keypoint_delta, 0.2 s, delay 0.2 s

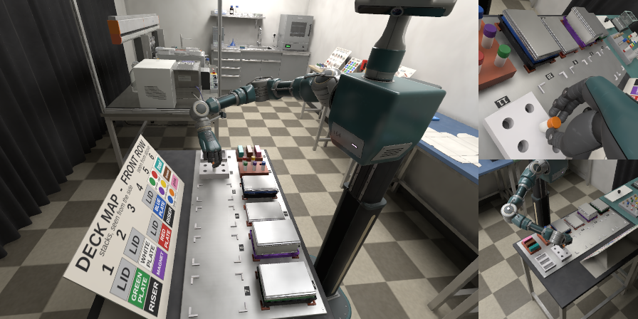R -79 543 794, 0 100 0, 52 0 -85, 14, tips 15 33 124, 24 62 125, 6 62 125, -10 40 66, -21 39 59. Base. Camera 613, 3 55 84, 100 -5 0

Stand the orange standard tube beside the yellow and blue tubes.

R500497500507499488492499512t500505499i500496500m500496500r500500499l500500500
